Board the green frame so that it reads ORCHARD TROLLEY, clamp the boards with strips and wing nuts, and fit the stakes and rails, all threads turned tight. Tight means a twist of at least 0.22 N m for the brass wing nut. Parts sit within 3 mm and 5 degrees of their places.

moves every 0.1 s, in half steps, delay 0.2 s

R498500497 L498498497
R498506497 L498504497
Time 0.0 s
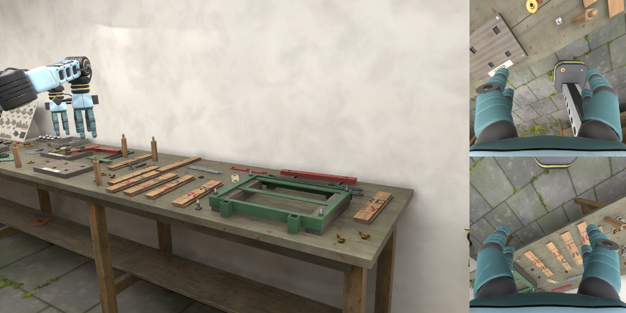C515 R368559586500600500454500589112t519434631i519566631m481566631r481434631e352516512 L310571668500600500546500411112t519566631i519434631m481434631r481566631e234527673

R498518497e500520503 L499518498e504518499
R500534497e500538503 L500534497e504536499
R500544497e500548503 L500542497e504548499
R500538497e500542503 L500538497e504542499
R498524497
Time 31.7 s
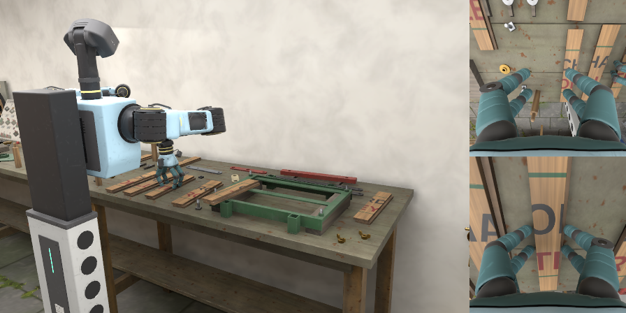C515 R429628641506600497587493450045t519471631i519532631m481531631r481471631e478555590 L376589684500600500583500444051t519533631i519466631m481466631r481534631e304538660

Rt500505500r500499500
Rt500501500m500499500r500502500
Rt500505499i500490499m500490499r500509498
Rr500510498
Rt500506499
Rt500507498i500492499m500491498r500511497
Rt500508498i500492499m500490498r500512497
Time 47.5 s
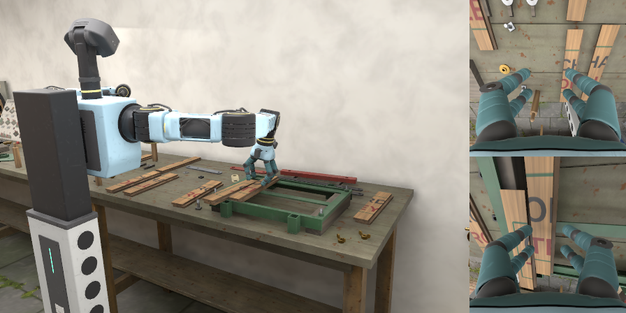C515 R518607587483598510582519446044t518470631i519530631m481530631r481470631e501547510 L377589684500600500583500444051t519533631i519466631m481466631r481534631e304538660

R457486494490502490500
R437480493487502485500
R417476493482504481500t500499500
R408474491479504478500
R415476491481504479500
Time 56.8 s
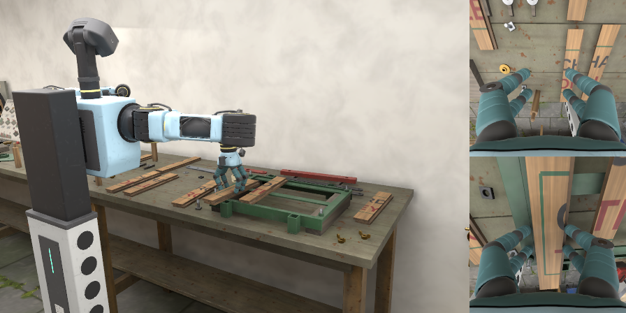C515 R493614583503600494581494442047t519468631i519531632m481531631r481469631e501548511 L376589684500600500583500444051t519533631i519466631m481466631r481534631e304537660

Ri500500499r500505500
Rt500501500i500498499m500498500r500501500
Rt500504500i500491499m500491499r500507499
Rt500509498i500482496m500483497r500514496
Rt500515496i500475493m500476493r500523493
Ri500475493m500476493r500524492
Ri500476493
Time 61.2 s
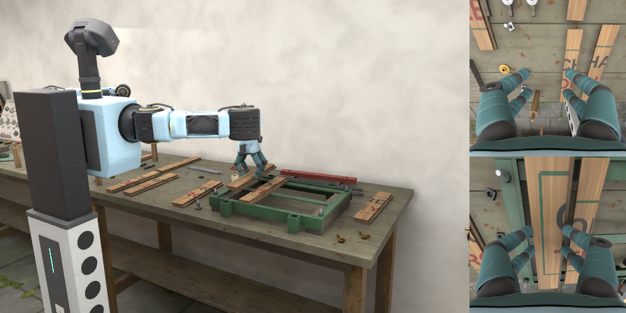C515 R510608598507600500583494445040t518472630i519529631m481528631r481472631e504546522 L376589684500600500583500444051t519533631i519466631m481466631r481534631e304537660

R488528486501500502500
R492522489
R492514489
R493508490498500501500
R495508493497500502500
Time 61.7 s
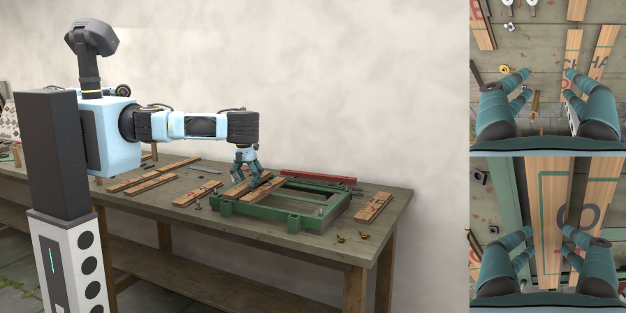C515 R508613595506600501583495445040t518472630i519529631m481528631r481472631e503548519 L377589684500600500583500444051t519533631i519466631m481466631r481534631e304537660

R498508497495500503500
R500508500495500503500t500509499i500482495m500482495r500518495
Rt500503500i500494499m500494499r500506499
Rt500499500i500501500m500501500r500499500
Rt500497500i500503500m500503500r500497500
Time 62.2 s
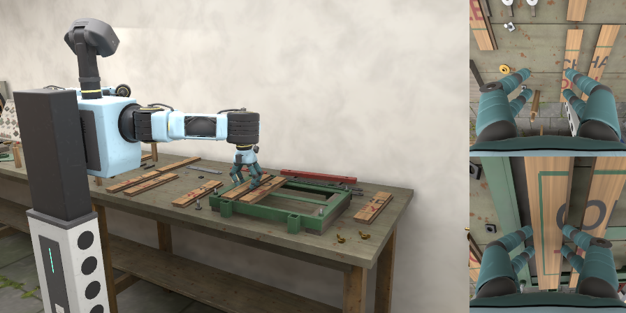C515 R508615595504600498583495445041t518472630i519529631m481529631r481472631e504548520 L377589684500600500583500444051t519533631i519466631m481466631r481534631e304537660

Ri500503500m500503500
hold
Rr500499500
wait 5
R502498499501500502500
R502496499506500508500
R503492498510500515500
R502490496516500526500t500499500i500501500m500501500r500498500
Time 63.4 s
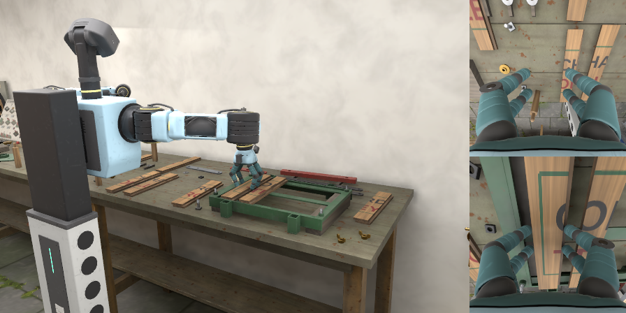C515 R508615595502600499583498445047t518469630i519532631m481532631r481469631e504548520 L376589684500600500583500444051t519533631i519466631m481466631r481534631e304537660

R502486496519500531500
R496488501516500526500
R487492506512500516500t500499500
R479496512t500499501
R474498516
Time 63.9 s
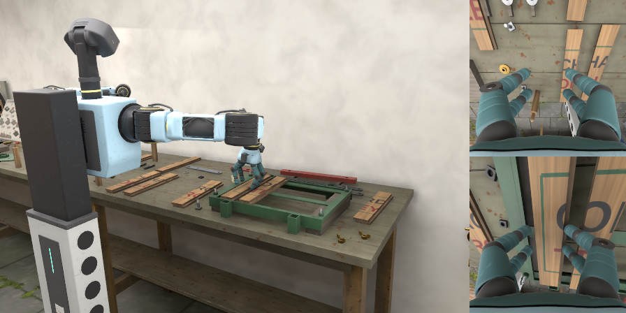C515 R507613595486599509582517446049t518468630i519533631m481533631r481467631e502548515 L377589684500600500583500444051t519533631i519466631m481466631r481534631e304537660

R473498514
R478498511
R485500506
R492500503
hold
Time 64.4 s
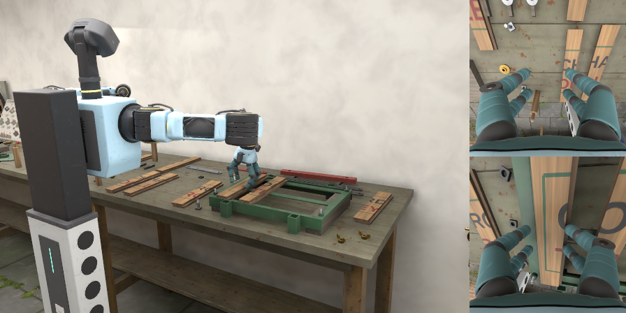C515 R503613598485598510582518446050t518467631i519533631m481533631r481467631e503548517 L376589684500600500583500444051t519533631i519466631m481466631r481534631e304537660

hold
R499488498
R504480495
R518474485499500498500
R536476475
R560482460499502498500
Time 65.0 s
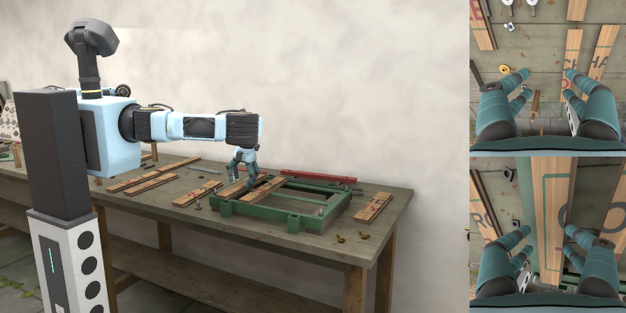C515 R504610598485598510582518446050t518467631i519533631m481533631r481467631e503548516 L376589684500600500583500444051t519533631i519466631m481466631r481534631e304537660

R575490450
R580496446
R571500452
R554508462
R536514475
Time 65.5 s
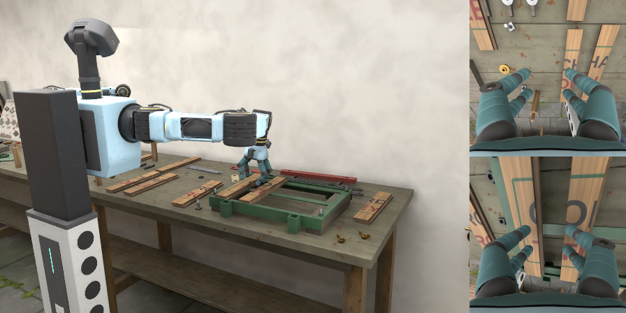C515 R516608590485598510582518445050t518467631i519533631m481533631r481467631e501547511 L376589684500600500583500444051t519533631i519466631m481466631r481534631e304537660

R518522485
R508522494
R500516497
R497508500
R492502503
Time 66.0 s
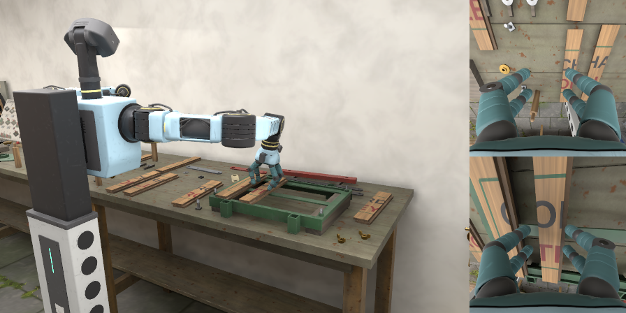C515 R523612586485598510582518445050t518467631i519533631m481533631r481467631e501548510 L377589684500600500583500444051t519533631i519466631m481466631r481534631e304537660

R487500506
R478500513
R468500517
R462498522
R458498524e508494514
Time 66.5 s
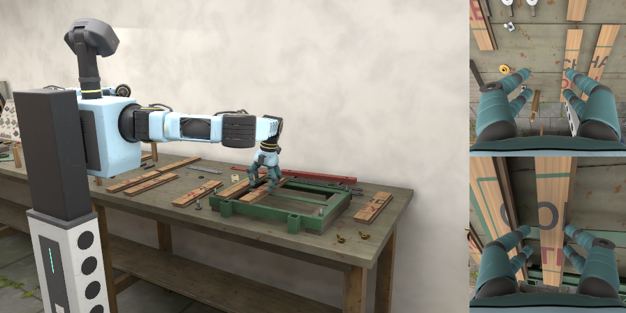C515 R520613587486599510582517445050t518467631i519534631m481533631r481467631e501548511 L377589684500600500583500444051t519533631i519466631m481466631r481534631e304537660

R461498525
R466498521
R472498515
R478498511
R486498508
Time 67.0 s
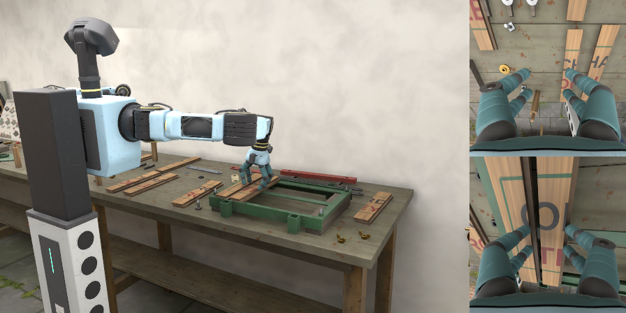C515 R513613592486599510582517445050t518467631i519534631m481533631r481467631e502547513 L377589684500600500583500444051t519533631i519466631m481466631r481534631e304537660

hold
hold
hold
hold
hold
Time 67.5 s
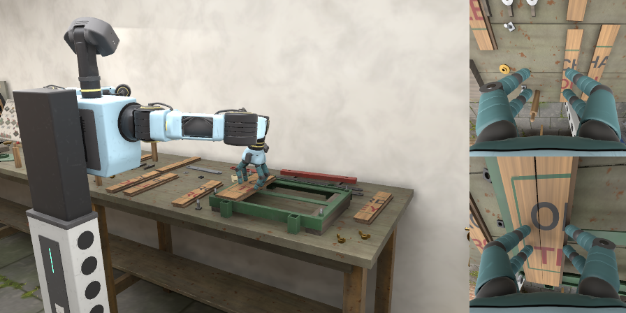C515 R511612593486598510582517445050t518467631i519533631m481533631r481467631e502547514 L376589684500600500583500444051t519533631i519466631m481466631r481534631e304537660

R500490497
R501478494501500502500
R503460493
R499446498t500495500i500504500m500504500r500495500
R478438518498498497500
R452440539497498492500r500496500
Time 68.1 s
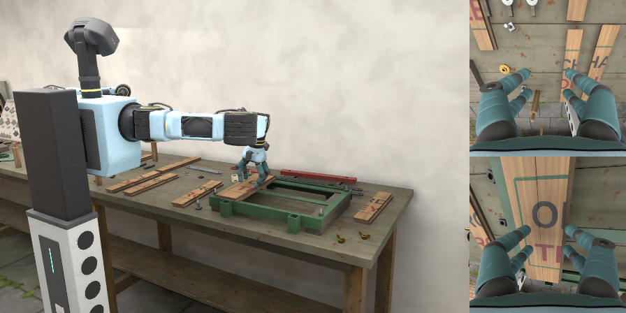C515 R512608593485598510582518445050t518467631i519533631m481533631r481467631e502547513 L377589684500600500583500444051t519533631i519466631m481466631r481534631e304537660

R424454563495496489500
R408468577494496487500e519484582 Le503500500
R398480584492494486500
R396484585492496486500
R395486586494496485500
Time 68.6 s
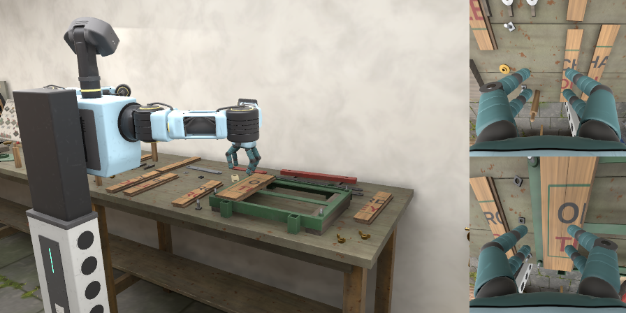C515 R499599604491599507584511446058t518462631i519537631m481537631r481463631e505544526 L376589684500600500583500444051t519533631i519466631m481466631r481534631e304537660

R395486586495496486500
R400486580495494486500
R410488573496496488500e476480615
R425490560496496491500
R438492548497498492500
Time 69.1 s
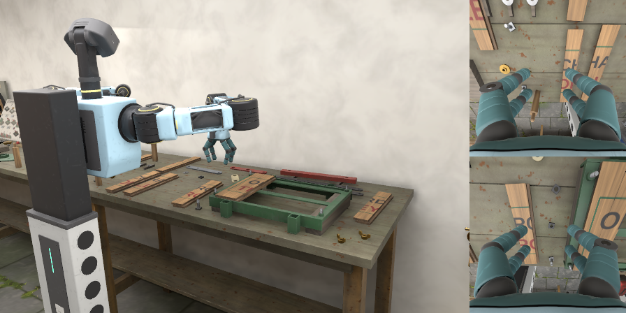C515 R478596622502600501586499449058t518462631i519537631m481537631r481463631e503541552 L376589684500600500583500444051t519533631i519466631m481466631r481534631e304537660

R455494534498498494500
R471496521
R485498510
hold
hold
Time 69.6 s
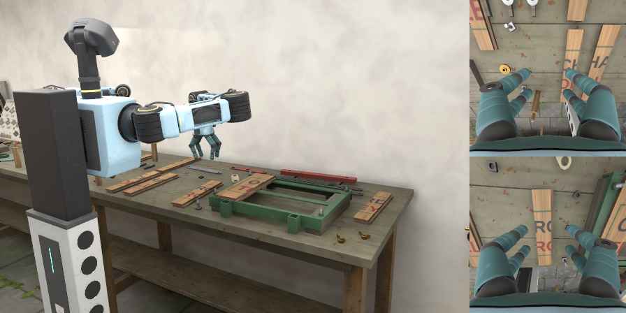C515 R468594631507600499587493450058t518462631i519537631m481537631r481463631e499539564 L376589684500600500583500444051t519533631i519466631m481466631r481534631e304537660

R500498497
hold
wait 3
R502498496
hold
hold
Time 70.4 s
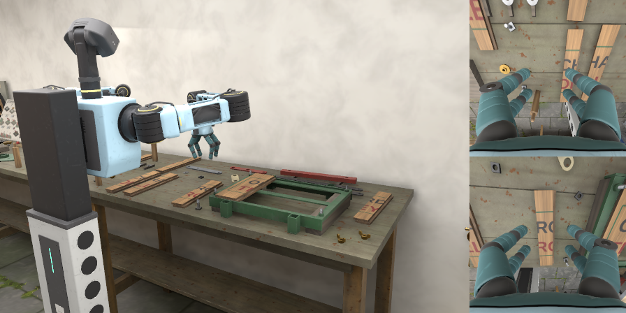C515 R467594631507600499587493451058t518462631i519537631m481537631r481463631e499539564 L376589684500600500583500444051t519533631i519466631m481466631r481534631e304537660

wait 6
R497506492t500501500i500499500m500499500r500501500
R494516487i500499500m500500501
R488536479i500500501
R484554470498500501500i500500501
R477574460i500501500
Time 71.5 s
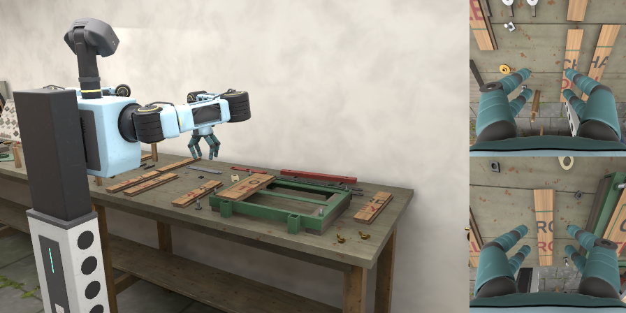C515 R467596630507600499587493450057t518463631i519537631m481537631r481463631e499540563 L376589684500600500583500444051t519533631i519466631m481466631r481534631e304537660

R474588452496500501500i500500499
R471590452
R472584454m500500499
R478570462498498501500
R484558470
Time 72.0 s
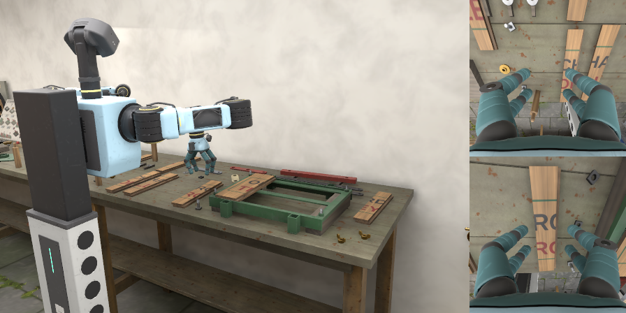C515 R461614621507600497587492451057t518463631i519537631m481537632r481463631e501547561 L376589684500600500583500444051t519533631i519466631m481466631r481534631e304537660

R491546480
R495540489
R498534494
R499532496
R500526497e498508504
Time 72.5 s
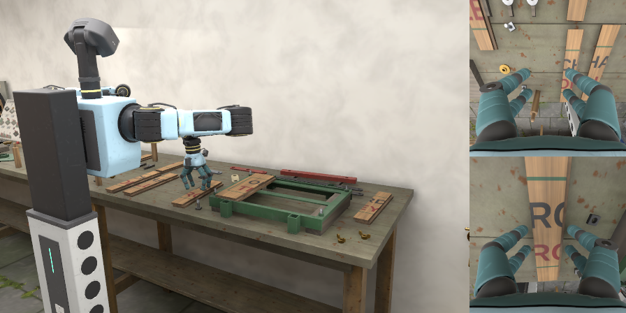C515 R459624618507600496587492451057t518463631i519537631m481537631r481463631e501551560 L376589684500600500583500444051t519533631i519466631m481466631r481534631e304537660

R499518498e500502503
R499510498e500498503
hold
hold
Rt500505500i500495500r500505500
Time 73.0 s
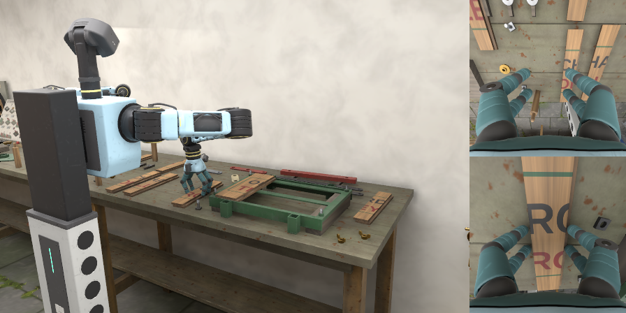C515 R459628618506600497587493451057t518464631i519537631m481537631r481464631e500552561 L376589684500600500583500444051t519533631i519466631m481466631r481534631e304537660

hold
hold
Rt500505500i500495500r500505500
Rt500505500r500505500
Rt501500500r500505500
Rt500499500i500495500r500499500
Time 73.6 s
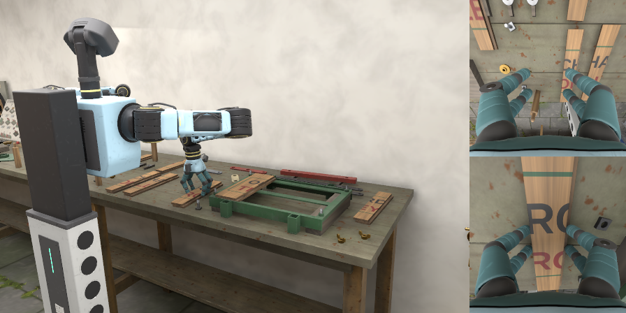C515 R459628618507600497587493451050t519468631i519534631m481537631r481468631e500552561 L376589684500600500583500444051t519533631i519466631m481466631r481534631e304537660

Rt500506499i500491500m500491500r500508499
Rt500512497i500483497m500482497r500517496
Rt500518495i500476494m500476495r500525493
Ri500476494m500480496r500524493
Rt500516496
Rt500515497
hold
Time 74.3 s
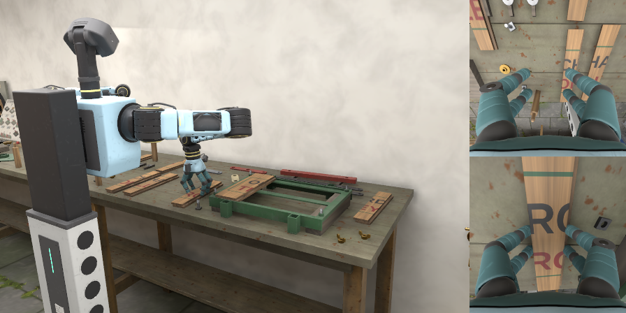C515 R459628618507600496587492451046t519470630i519533631m481533630r481470631e500552561 L376589684500600500583500444051t519533631i519466631m481466631r481534631e304537660

hold
R502494496 L508500494
R502486496 L518504490499500498500
R502474496 L535508483
R500462497502500503500 L548512478498500494500
R499444498 L562516473498500494500
R499426498502500506500 L567518470497500492500
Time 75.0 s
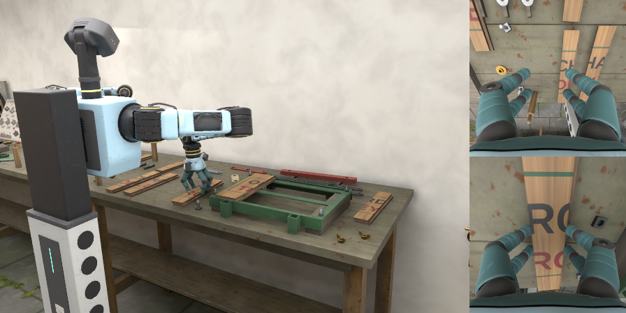C515 R459624617506600497587493451046t519471631i519533631m481533631r481471631e501551560 L382591682502600499583498444051t519533631i519466631m481466631r481534631e307536661

R502410499503500508500 L565518471495502493500
R502404499504500509500 L556516475
R500412497503500508500 L541510481
R500424497502500506500 L525506487499500496500
R499446498 L511502492
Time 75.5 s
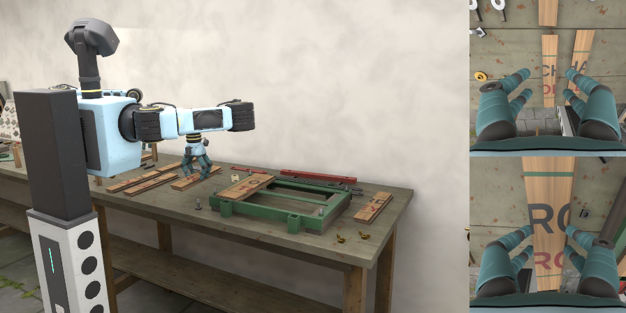C515 R459607618501600499587499451046t519471631i519533631m481533631r481471631e502545555 L394594677504600497583494444051t519533631i519466631m481466631r481534631e316536665

R499462498
R499480498501500502500
hold
hold
hold
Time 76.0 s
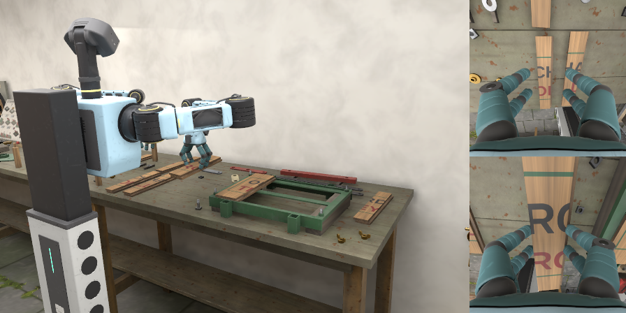C515 R459600618499600500587501451046t519471631i519533631m481533631r481471631e503542554 L395594677506600496583493444051t519533631i519466631m481466631r481534631e316536665

hold
hold
hold
hold
R497500500
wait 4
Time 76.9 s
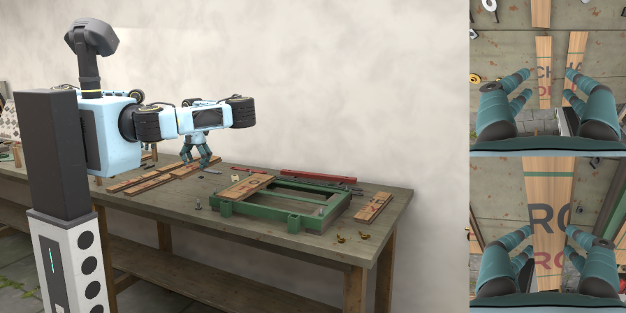C515 R459600618499600500587501451046t519471631i519533631m481533631r481471631e503542554 L395594677506600496583493444051t519533631i519466631m481466631r481534631e316536665

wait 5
L497506495t500499500i500501500m500501500r500499500
L492516489
L485534479
L480552468
L469572456500498500500
L466586448
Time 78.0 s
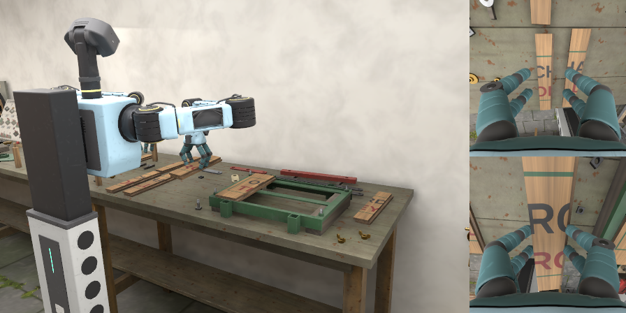C515 R459600618499600500587501451046t519471631i519533631m481533631r481471631e503542554 L393601673506600497583493444050t519533631i519467631m481467631r481533631e314538665

L462590446
L466584448
Rt500514497m501479495r501522494 L472570456498500501500
R500498497 L479558466
L485546479
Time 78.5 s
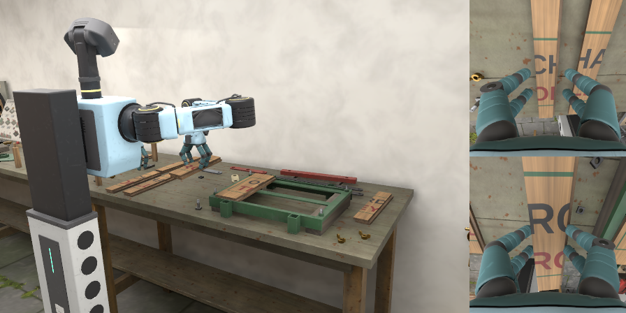C515 R459600618499600500587501451046t519471631i519533631m481533631r481471631e503542554 L386617664506600496583493445050t519533631i519467631m481467631r481533631e309544663

L491540487
L495534493
L498532497
L499526498
L499520498
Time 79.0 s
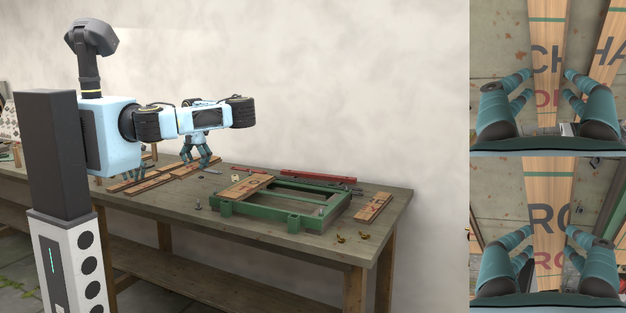C515 R459600618499600500587501451046t519471631i519533631m481533631r481471631e503542554 L385626662505600496583493445050t519533631i519467631m481467631r481533631e309547663

hold
hold
hold
Li500506500m500506500r500494500
Lt500497500i500504500m500504500r500496500
Lt500494499i500509499m500509499r500492499
